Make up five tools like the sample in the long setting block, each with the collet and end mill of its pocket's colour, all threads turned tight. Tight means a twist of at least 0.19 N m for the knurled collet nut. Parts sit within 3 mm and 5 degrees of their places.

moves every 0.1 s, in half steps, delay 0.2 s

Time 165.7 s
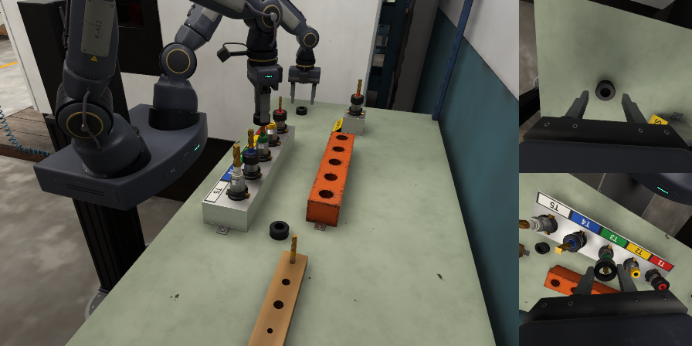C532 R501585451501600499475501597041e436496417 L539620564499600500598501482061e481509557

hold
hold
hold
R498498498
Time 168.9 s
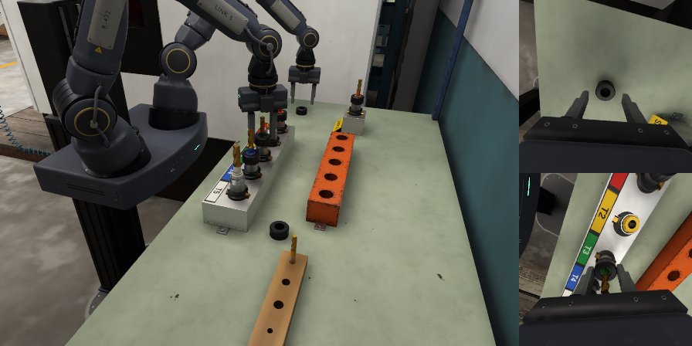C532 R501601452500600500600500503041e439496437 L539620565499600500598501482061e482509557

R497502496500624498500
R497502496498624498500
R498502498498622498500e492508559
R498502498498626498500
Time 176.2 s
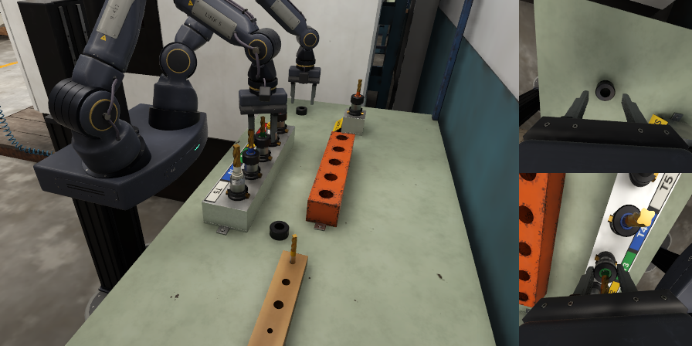C532 R501603452500600500400500509041e435509477 L539620564499600500598501482061e482509557

hold
hold
R497500496500500500500
hold
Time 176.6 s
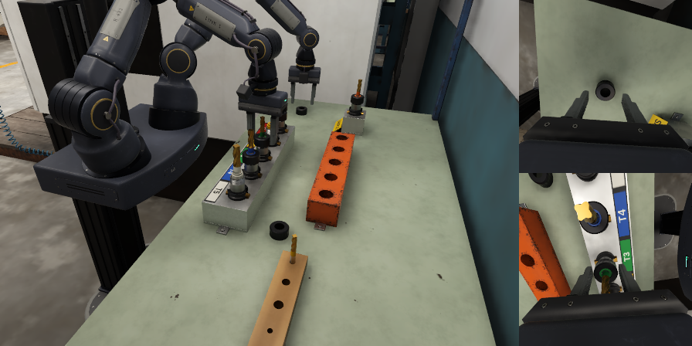C532 R501603452500600499408500540051e436513481 L539620564499600500598501482061e482509557

R496500499500492500500
R496498501500450500500
R498498498500404500500
R498498498500382500500e502466451
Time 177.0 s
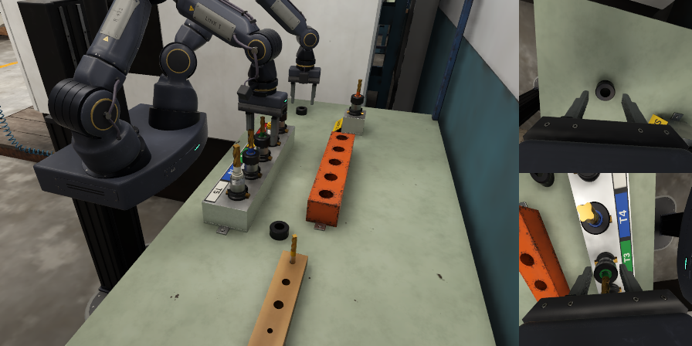C532 R501603451500600499404500527051e435511479 L539620564499600500598501482061e482509557

R498500498500378502500
R498498500500376502500
R498498498500380500500e505474448
R498498498500380500500
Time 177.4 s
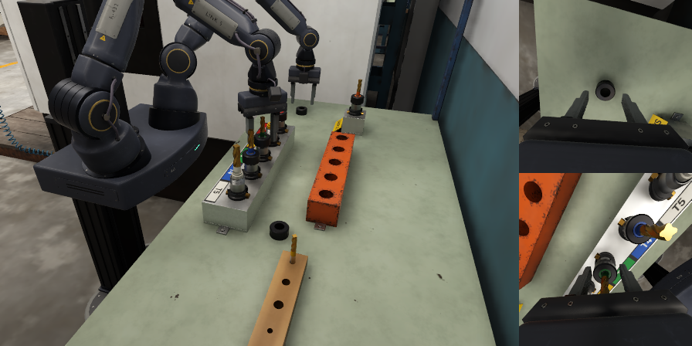C532 R501603451500600499418499443051e436504467 L539620564499600500598501482061e482509557

R496498499500378500500
R498498498500376500500
R498500498500380502500e508488451
R498500500498378502500
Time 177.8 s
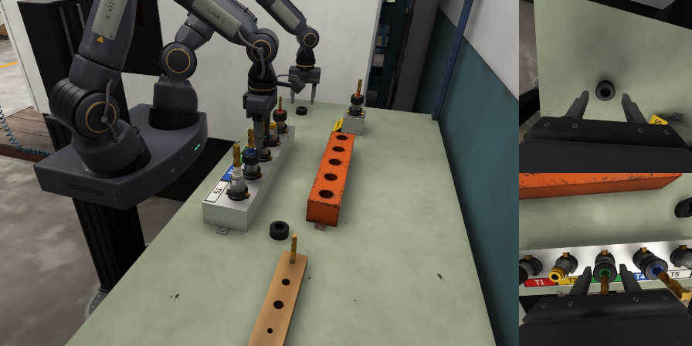C532 R501603451501600499493499400051e437499455 L539620564499600500598501482061e482509557

R498498500500378500500
R498498498500380500500
R497498496500376500500e511496453
R498498498500378502500
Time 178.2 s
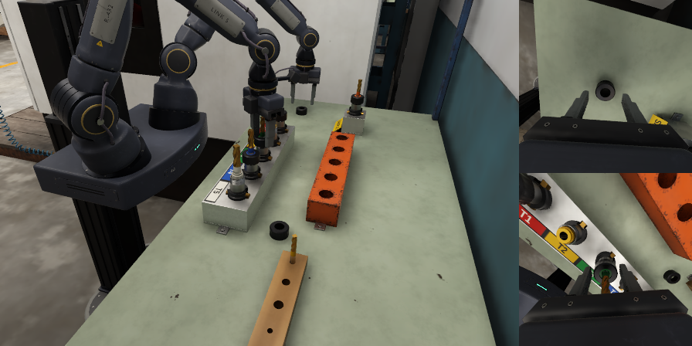C532 R501603451500600499574499432051e439497444 L539620564499600500598501482061e481509557

R498498500500378502500
R498500498500380500500
R498500498500378500500e508502461
R496498499500380500500
